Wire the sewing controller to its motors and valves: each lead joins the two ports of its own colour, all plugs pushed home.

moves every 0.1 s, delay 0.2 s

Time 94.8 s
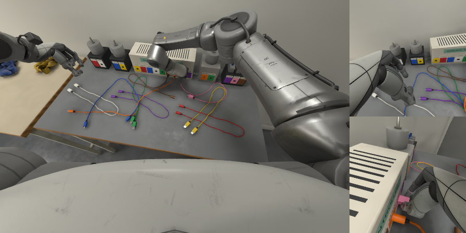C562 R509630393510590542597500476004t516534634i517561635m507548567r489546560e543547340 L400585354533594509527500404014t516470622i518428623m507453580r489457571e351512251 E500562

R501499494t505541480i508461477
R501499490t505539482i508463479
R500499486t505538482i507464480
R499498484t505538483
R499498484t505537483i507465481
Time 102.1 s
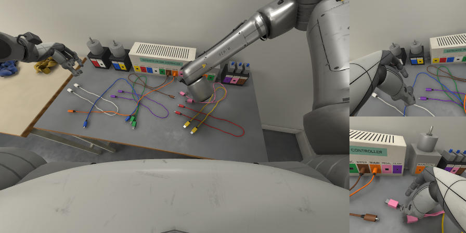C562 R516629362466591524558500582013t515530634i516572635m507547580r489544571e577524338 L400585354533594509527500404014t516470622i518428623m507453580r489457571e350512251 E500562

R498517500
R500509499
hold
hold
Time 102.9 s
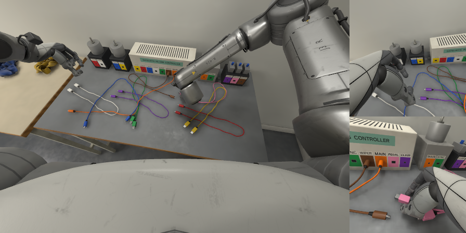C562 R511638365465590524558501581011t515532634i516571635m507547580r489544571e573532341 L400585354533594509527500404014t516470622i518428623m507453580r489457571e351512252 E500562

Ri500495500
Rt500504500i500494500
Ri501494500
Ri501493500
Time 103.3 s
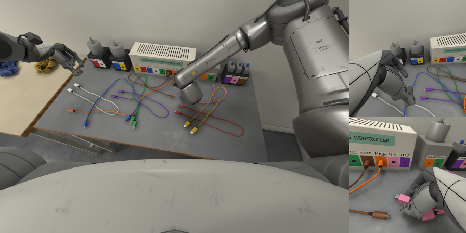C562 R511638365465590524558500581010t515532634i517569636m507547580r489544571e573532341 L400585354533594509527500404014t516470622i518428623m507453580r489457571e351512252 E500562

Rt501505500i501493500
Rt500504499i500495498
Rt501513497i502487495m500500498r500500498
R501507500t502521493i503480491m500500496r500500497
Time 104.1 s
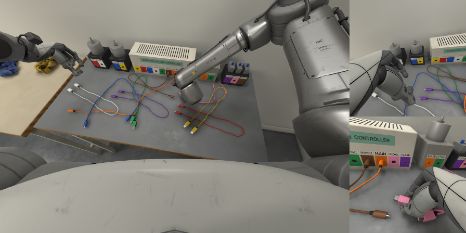C562 R511638364465591524558501581005t516533634i517561635m507547576r489544569e573532341 L400585354533594509527500404014t516470622i518428623m507453580r489457571e351512252 E500562

Rt502523492m500500497r500500497
Rt502523493m500500497r500501497
Rt502523493m500500497r500501497
R502504501t502523493m500500497r500501497
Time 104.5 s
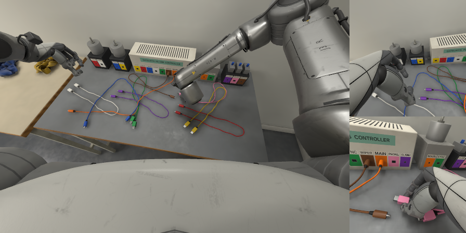C562 R511638364465591524558501581005t516533634i519561635m507547573r489544565e573532341 L400585354533594509527500404014t516470622i518428623m507453580r489457571e351512252 E500562

R502499501t502523493m500500497
R502492500t502523492m500501497r500501498e496491500
R501480500t502523492
R500470498t501516495i501485494r499502499
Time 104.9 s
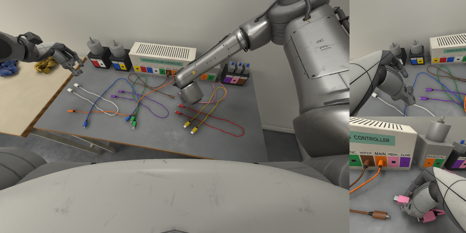C562 R511637364465591524558501581005t516534634i519562635m507548569r489545561e573532340 L400585354533594509527500404014t516470622i518428623m507453580r489457571e351512252 E500562

R500467497t501510498i500490497
R501469498t501510498
R501480500t501511497i501489496
Rt501511497
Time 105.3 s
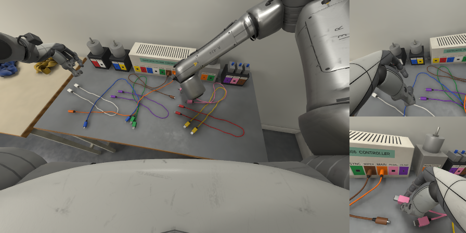C562 R511626364466591525558500581006t516533634i518562636m507548568r489547560e574524339 L400585354533594509527500404014t516470622i518428623m507453580r489457571e351512251 E500562

Rt501511497
Rt501511497
R499500499500501500500t500513497i502488496
R487502502500503501500t501515495i503485494
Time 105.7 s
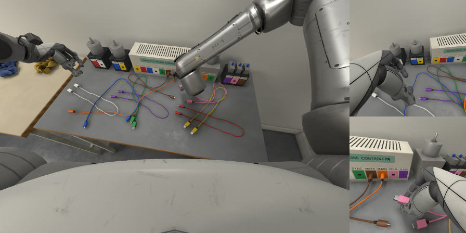C562 R511623364466591525558500581006t516533634i517562635m507548568r488547560e575520338 L400585354533594509527500404014t516470622i518428623m507453580r489457571e351512251 E500562

R473504507501504501500t501516495
R464505510t500516495
R462505511t501519494i503482493
R463504512t501523492i503479491
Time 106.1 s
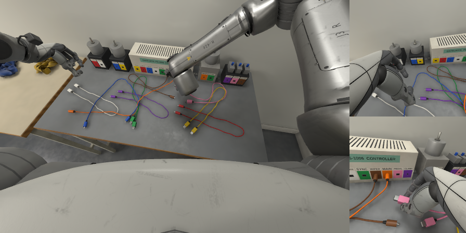C562 R504624366466590527561500579006t516533634i518562635m507548568r488547560e570522339 L400585354533594509527500404014t516470622i518428623m507453580r489457571e351512251 E500562

R464503513t501526491i503476489e469511502
R467502515t502529489i503473487e472510501
R470501516t502531487i504470485e475510500
R476500515t503533486i505468484e481510500
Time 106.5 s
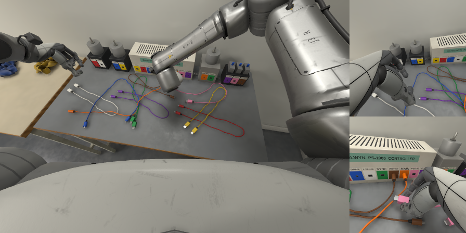C562 R488626372467590526561500579005t516534634i519562635m507548568r488547560e556527341 L400585354533594509527500404014t516470622i518428623m507453580r489457571e351512251 E500562

R483500511t503533486e486508500
R492499506t502532486i506468483e492505500
R498499501t501525490i504474488e497503500
Rt500517495i503482493m500501499r500500499e498503500
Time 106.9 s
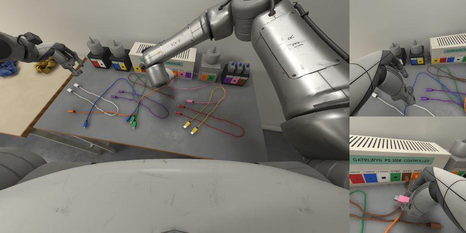C562 R479627378467590526561500579005t516534634i518562635m507548568r488547560e548530340 L400585354533594509527500404014t516470622i518428623m507453580r489457571e351512251 E500562

Rt499514496i502484494
Rt499514496
R503497499500503500500t500515495i502485494m500500501
R511486499500511500500t499516495r500500501
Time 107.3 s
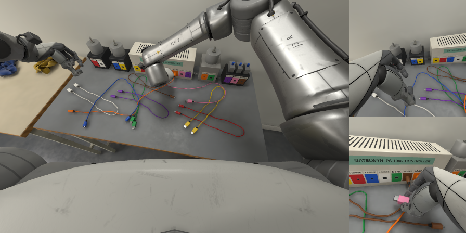C562 R478626378466590527561500579006t516533634i518562635m507549567r488547559e548530340 L400585354533594509527500404014t516470622i518428623m507453580r489457571e351512251 E500562

R520476498500519501500t499516495
R527476496500527501500t500518495i502483494
R532481496500532500500t500521493i502480492
R533488496500535499500t501524492i503477490
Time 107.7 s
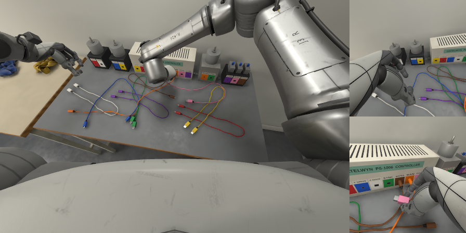C562 R484620378471590533575500566006t516533634i519562635m507549568r488547560e549527340 L400585354533594509527500404014t516470622i518428623m507453580r489457571e351512251 E500562

R532494498500536499500t501527490i504474487
R530499499500536500500t501530488i506471485
R528503502500535500500t502533486i507468483
R525510507500532499500t502533486i506469484
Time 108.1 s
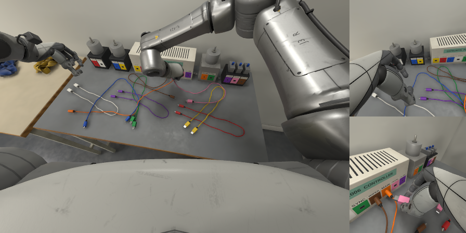C562 R497616377490590543597500522006t516534634i518561635m507549568r488547560e549528340 L400585354533594509527500404014t516470622i518428623m507453580r489457571e351512251 E500562

R521516512500526499500t502533486
R514522515500515500500t501533486
R507524516t501533486
R503521512t501533486i506468483
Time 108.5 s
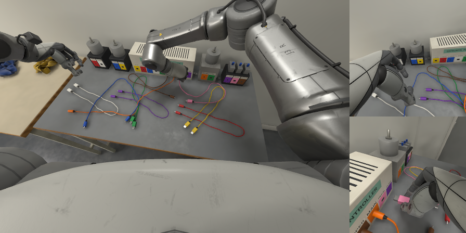C562 R507621381509590543598500481005t516534634i517561635m507549568r488547560e547537341 L400585354533594509527500404014t516470622i518428623m507453580r489457571e351512251 E500562

R502515508t501533486
R501507503t501533486
Rt500529488i505472486
Rt499521493i503480491m500500499r500500499
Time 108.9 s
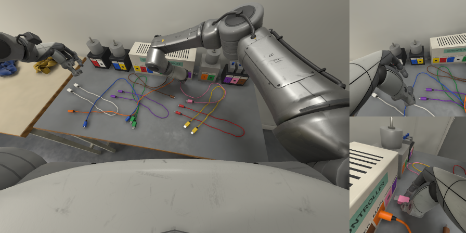C562 R508630386509590542598500479005t516534634i518561635m507549568r488547560e545544341 L400585354533594509527500404014t516470622i518428623m507453580r489457571e351512251 E500562

Rt498515495i502485494
Rt498515495
Rt497515495i500485494
Rt498516495m500500501r500500501
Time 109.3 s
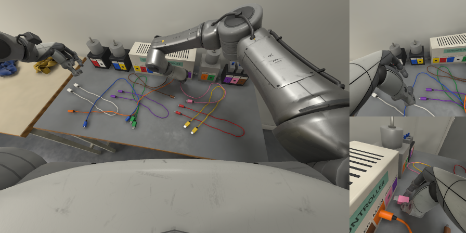C562 R508630386509590543598500479006t516534634i519562635m507549567r488547559e545544341 L400585354533594509527500404014t516470622i518428623m507453580r489457571e351512251 E500562

R501498500t497516495
Rt498516495
R501499499t497516495
Rt497516495
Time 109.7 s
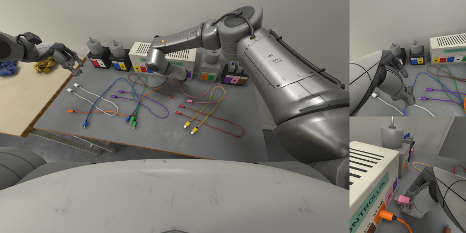C562 R508629387509590543598500479006t516533634i517562635m507549568r488547560e545544341 L400585354533594509527500404014t516470622i518428623m507453580r489457571e351512251 E500562

Rt497516495
R501499501t497516495i503484494
R501499505500502500500t497516495
R501499506t497516495
R501499505t496516495
R501499503501500500500t496516495
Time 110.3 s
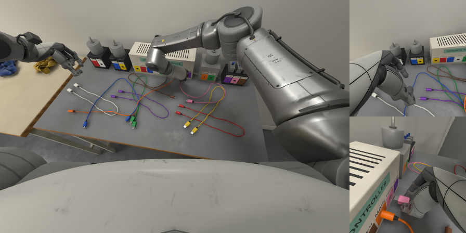C562 R508630388510590542598500478006t516533634i518562635m507549568r488547560e544545341 L400585354533594509527500404014t516470622i518428623m507453580r489457571e351512251 E500562

R501498502t496516495
R501498501t496516495
R501498501t496516495
R502500500t496516495
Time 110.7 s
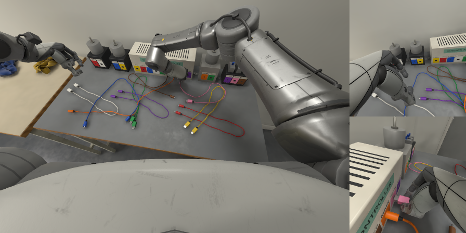C562 R508630390510590543597500478006t516533634i518562635m507549568r488547560e544545340 L400585354533594509527500404014t516470622i518428623m507453580r489457571e351512251 E500562

R503503500t496516495
R503503500t496516495
R502501500t496516495
R501499500t496516495
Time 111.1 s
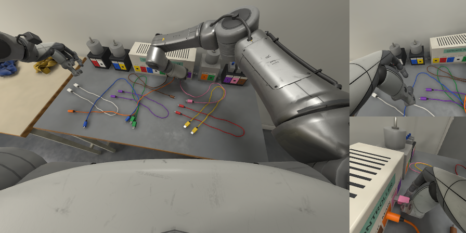C562 R509630390510590543597500478006t516533634i518562635m507549568r488547560e544545340 L400585354533594509527500404014t516470622i518428623m507453580r489457571e351512251 E500562

R501498501t496516495
R501497501t495516495
Rt496517495i503483493
Rt496521493i503480491
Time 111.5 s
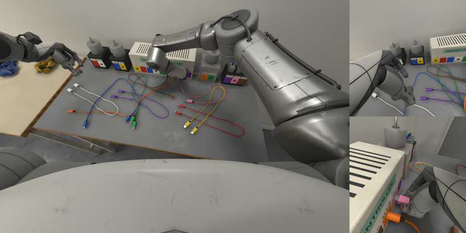C562 R509630391510590543597500478006t516533634i518562635m507549568r488547560e544546340 L400585354533594509527500404014t516470622i518428623m507453580r489457571e351512251 E500562

Rt497524492i504477490
Rt498528489i504473487
Rt499534486i506468483
Rt500540481i507463478
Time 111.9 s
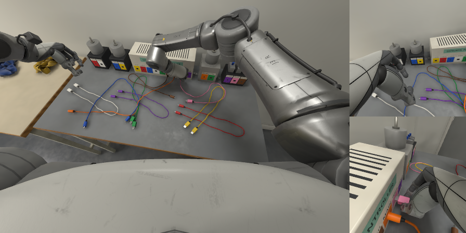C562 R509630391510590543597500478006t516533634i517561635m507549568r488547560e544545340 L400585354533594509527500404014t516470622i518428623m507453580r489457571e351512251 E500562

R502499502t500538482i507464479
R502499505t500540481i507462477
R502499506t501543478i507459473
R502499507t501545476i508457471
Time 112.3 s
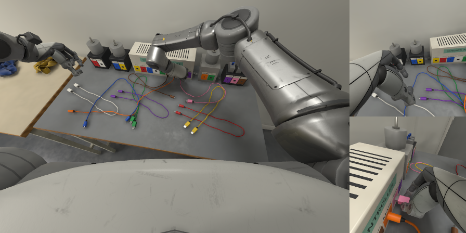C562 R509630391510590543597500478005t516534634i518561635m507549568r488547560e543545340 L400585354533594509527500404014t516470622i518428623m507453580r489457571e351512251 E500562

R503499508t501544476
R504499510t501543477
R504500508t501543478
R504500507t506543477i509457473
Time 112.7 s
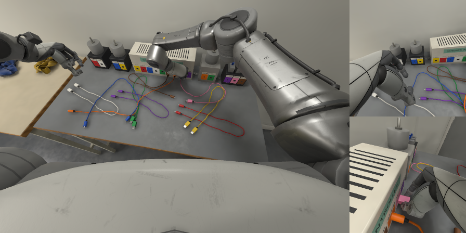C562 R509630394510590543597500478004t516535633i518562635m507549568r488547560e543546341 L400585354533594509527500404014t516470622i518428623m507453580r489457571e351512252 E500562

R505502506t506543477
R505503506t506543477
R505502504t506543477
R503500501t506543477
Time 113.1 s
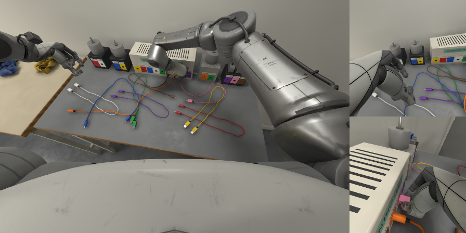C562 R509630395510590542598500478004t516536633i517563635m507549568r488547560e543547341 L400585354533594509527500404014t516470622i518428623m507453580r489457571e351512252 E500562

R503499499t506544477
R502498499t506543477
R502498499t506544477
Rt506544477
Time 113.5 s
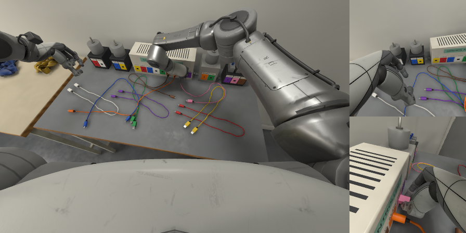C562 R509630394510590543598500478004t516536633i517562635m507549568r488547560e543546341 L400585354533594509527500404014t516470622i518428623m507453580r489457571e351512252 E500562

Rt506544477
Rt506544476
Rt506543478i509458474
Rt502522492i504478491
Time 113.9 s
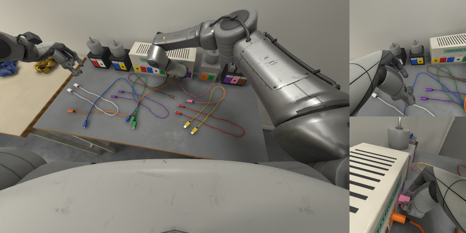C562 R509630393510590543598500478004t516536633i517563635m507549568r488547560e543546340 L400585354533594509527500404014t516470622i518428623m507453580r489457571e351512251 E500562

Rt500499500i500500501
Ri499501500
hold
Rt500501499i499501499
Rt500500499i499501499
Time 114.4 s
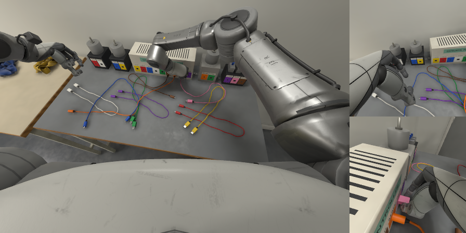C562 R509630393510590543597500478008t516533634i518564636m507549568r488547560e543546340 L400585354533594509527500404014t516470622i518428623m507453580r489457571e351512251 E500562

Rt499497499i499506499m500500501r500499501
Rt499497500i499506500m500498504r500498505
Rm499498508r501497507
Rt500500501m499499505r501497507
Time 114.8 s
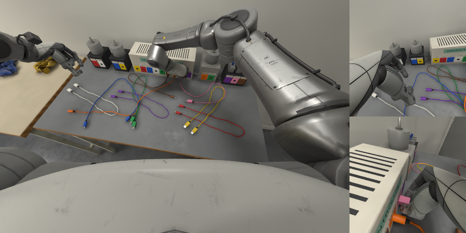C562 R509630393510590543597500478011t515531633i517567635m507549568r489546561e543546340 L400585354533594509527500404014t516470622i518428623m507453580r489457571e351512251 E500562

Rm500498505r500499506
Rm500499504r500500504
Rm500499504
R501499498
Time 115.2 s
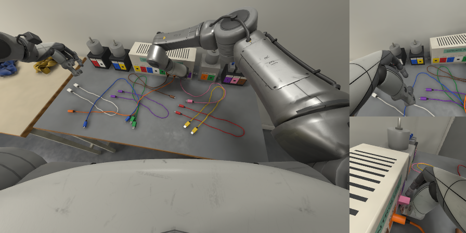C562 R509630393510590543597500478013t515530634i516571635m507546575r489543569e543546340 L400585354533594509527500404014t516470622i518428623m507453580r489457571e351512251 E500562

R501498497m500501502
R500496496
R499492492
R498488487m500501501
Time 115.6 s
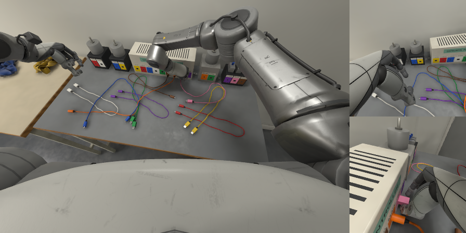C562 R509629393510590543597500478012t515530634i516571635m507546579r489544571e543545340 L400585354533594509527500404014t516470622i518428623m507453580r489457571e351512251 E500562

R497484482
R497481479
R496481479
R497483482
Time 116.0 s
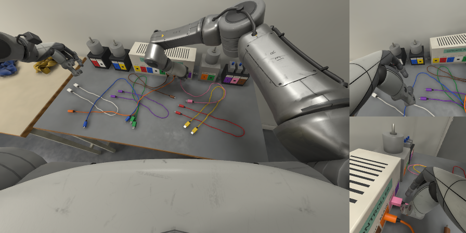C562 R508624387510590543598500478013t515530634i516571635m507547580r489544571e545542341 L400585354533594509527500404014t516470622i518428623m507453580r489457571e351512251 E500562

R498489488
R500495495
hold
hold
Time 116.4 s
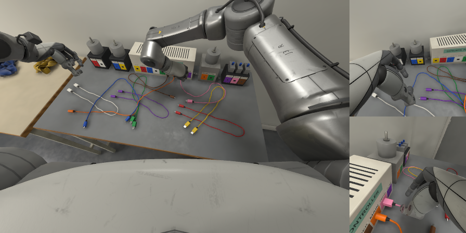C562 R506619381510590543598500478013t515530634i516571635m507547580r489544571e546537341 L400585354533594509527500404014t516470622i518428623m507453580r489457571e351512251 E500562

R502498497
R505492485500497500500e502483499
R510487472500493500500e509473499
R516487467499482500500e522468498
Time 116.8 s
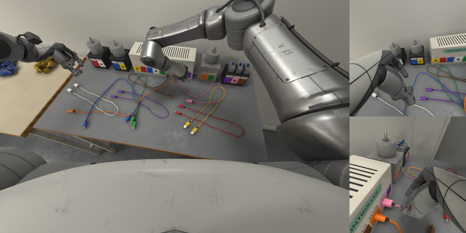C562 R507618381510590543598500478013t515530634i516571635m507547580r489544571e546536341 L400585354533594509527500404014t516470622i518428623m507453580r489457571e351512251 E500562

R520491469499472500500e530471497
R522496474499466500500e535475496
R522498479499465500500e538480495
R521501482499465500500e541486494
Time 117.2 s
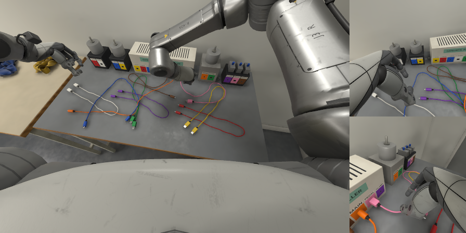C562 R513614369496590544600500508013t515530634i516571635m507547580r489544571e555523340 L400584354533594509527500404014t516470622i518428623m507453580r489457571e351512251 E500562

R520502483499465499500e541488492
R520504485499465499500e542487490
R520505486499465500500e544487487
R520506487500465500500e545488484
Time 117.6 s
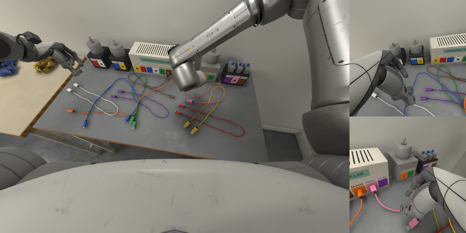C562 R520615361476590536582500557013t515530634i516571635m507547580r489544571e572516337 L400585354533594509527500404014t516470622i518428623m507453580r489457571e351512251 E500562

R520507487500466500500e545491482
R520509488500466500500e547493479
R519512488499468500500e548501478
R518514487499476500500e545512480
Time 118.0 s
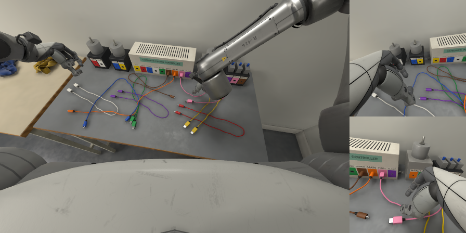C562 R527618356462591519544500590013t515530634i516571635m507547580r489544571e590512331 L400585354533594509527500404014t516470622i518428623m507453580r489457571e351512251 E500562

R515513489500485500500e536518485
R509509493
hold
R501500500500500500500
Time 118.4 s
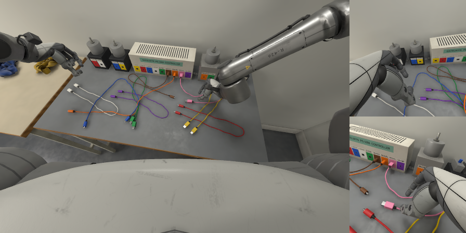C562 R533624350459591506515500599013t515530634i516571635m507547580r489544571e607515324 L400585354533594509527500404014t516470622i518428623m507453580r489457571e350512251 E500562

hold
hold
R486509500500498501500e495519508
R472519501500497501500e486533517
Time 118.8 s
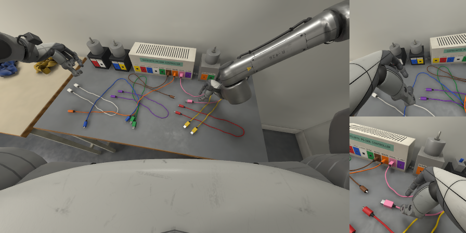C562 R533625350459591506514500599013t515530634i516571635m507547580r489544571e610516323 L400585354533594509527500404014t516470622i518428623m507453580r489457571e351512251 E500562

R472527502500497500500
R480527501
R490523500
R497517499
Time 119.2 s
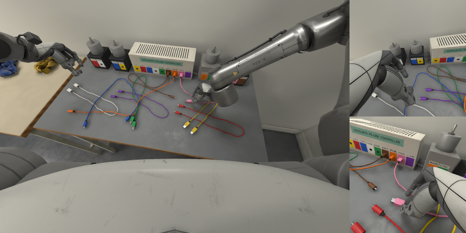C562 R524633351459591504511500599013t515530634i516571635m507547580r489544571e605526328 L400585354533594509527500404014t516470622i518428623m507453580r489457571e351512251 E500562

R500509498
Ri500499500
Rt500508499i501491498m500500498r500500499
R501505500t501516496i502482495m500500496r500500497
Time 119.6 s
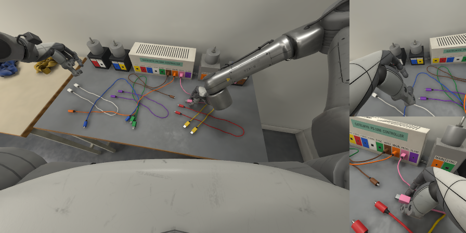C562 R522638352458591504511500599012t515532633i516572635m507547580r489544571e602533331 L400585354533594509527500404014t516470622i518428623m507453580r489457571e350512252 E500562

Rt502520494i503479493
Rt502520493m500500497r500500497
Rt502520494m500500497r500500497
Rt502520494i503486495m500500497r500500497
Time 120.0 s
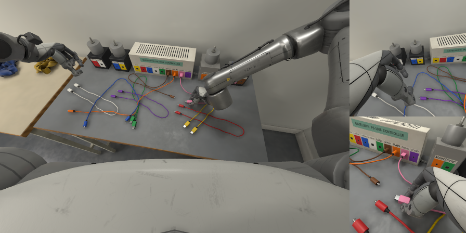C562 R522638351458591504510501599005t516534633i517563633m507547576r489544568e602533331 L400585354533594509527500404014t516470622i518428623m507453580r489457571e351512252 E500562

Rt502520494i503485495m500500497r500500497
Rt502521493m500500497r500501497
Rt502521493i502484494m500500497r500501497
Rt502521493m500500497r500501497
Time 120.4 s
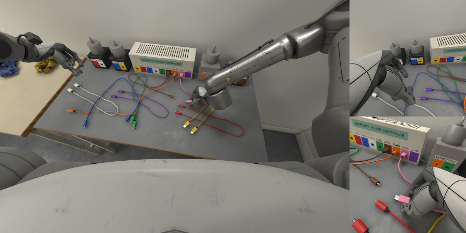C562 R522638351458591503510501599005t516534633i519563634m507547573r489544565e602533331 L400585354533594509527500404014t516470622i518428623m507453580r489457571e351512252 E500562

R501503501t502521493m500501497r500501498
R501498501t502521493
R501491501t502522493i502483493r500502499
R501479500t502517495i501486495
